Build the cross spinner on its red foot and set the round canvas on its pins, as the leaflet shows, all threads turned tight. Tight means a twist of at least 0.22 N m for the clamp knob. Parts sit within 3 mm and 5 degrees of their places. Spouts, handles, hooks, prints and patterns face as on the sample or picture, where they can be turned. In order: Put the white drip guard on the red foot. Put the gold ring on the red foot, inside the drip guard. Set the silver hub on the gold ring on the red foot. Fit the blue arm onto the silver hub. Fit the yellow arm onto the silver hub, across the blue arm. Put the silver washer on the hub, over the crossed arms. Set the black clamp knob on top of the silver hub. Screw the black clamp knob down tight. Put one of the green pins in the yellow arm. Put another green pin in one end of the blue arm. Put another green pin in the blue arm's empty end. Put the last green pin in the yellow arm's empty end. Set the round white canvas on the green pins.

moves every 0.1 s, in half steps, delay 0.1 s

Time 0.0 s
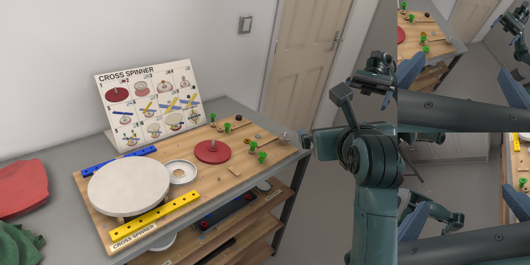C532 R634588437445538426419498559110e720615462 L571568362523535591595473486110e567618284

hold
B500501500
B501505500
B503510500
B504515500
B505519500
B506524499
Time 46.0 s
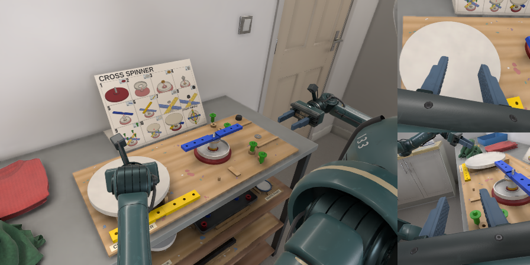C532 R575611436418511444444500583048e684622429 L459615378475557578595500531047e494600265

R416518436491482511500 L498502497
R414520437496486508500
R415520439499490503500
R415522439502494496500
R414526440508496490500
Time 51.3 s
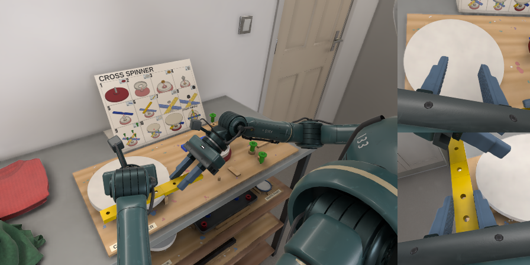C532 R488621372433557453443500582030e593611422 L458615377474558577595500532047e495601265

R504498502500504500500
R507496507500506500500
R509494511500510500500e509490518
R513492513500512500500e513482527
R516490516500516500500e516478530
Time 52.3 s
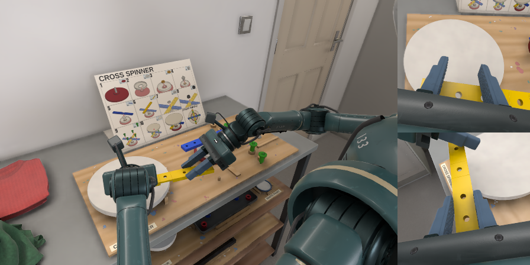C532 R495617380423557472466500594030e599603433 L458615377474558578595500532047e495601265

R522488555500538500500e520448533
R523484574501550502500e521444532
R526482589501560502500e521440527
R527480598504568502500e516434520
R534478579502566503500e504424509
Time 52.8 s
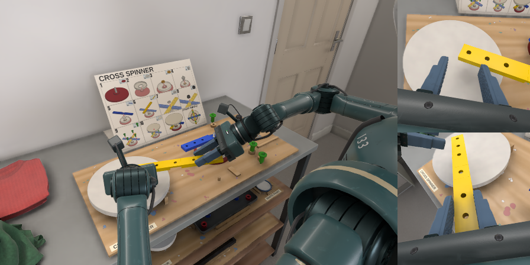C532 R502614393419558495495501600030e605587442 L458615377474557578595499532047e495601265

R538474578501564502500e505410504
R542468580500560500500e504404495
R545464581500558500500e509404492
R547464577500554500500e510410486
R546464572500550500500e514420486
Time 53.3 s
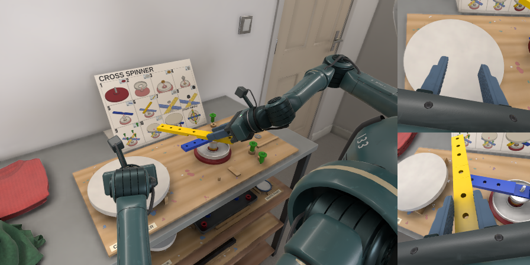C532 R513606414428557539547500588030e607564443 L458615377474558577595500532047e495601265

R545462566500544500500e516430484
R543464558500538500500e519438485
R537468548500532500500e517450486
R529474536500524500500e514464488
R521480524500518500500e509474492
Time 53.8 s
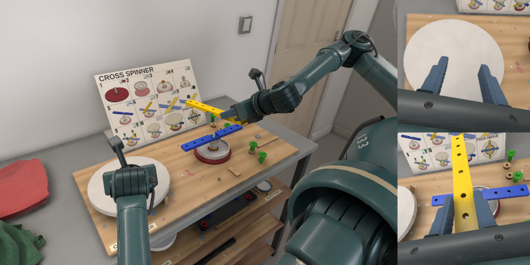C532 R524597429446557562576500566030e612546439 L458615377474558577595500532047e495601265

R513488515500510500500e507484496
hold
hold
hold
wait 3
R499498498
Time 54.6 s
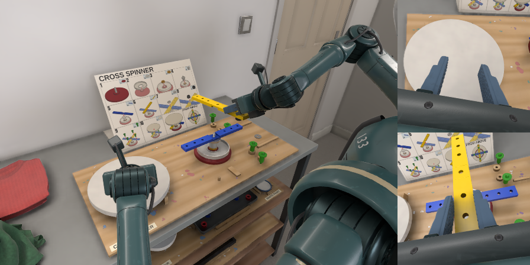C532 R527595432450558565579500561030e613543438 L458615377474558577595500532047e495601265

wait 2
R500500500
hold
R500506500
R500520500
R500536500501502502500
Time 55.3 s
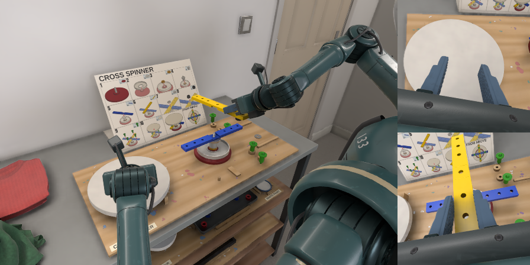C532 R527595432450558565579500561030e613543438 L458615377474558577595500532047e495601265

R500548500
R500554500
R500554500
R500554500
R502554499e483524500
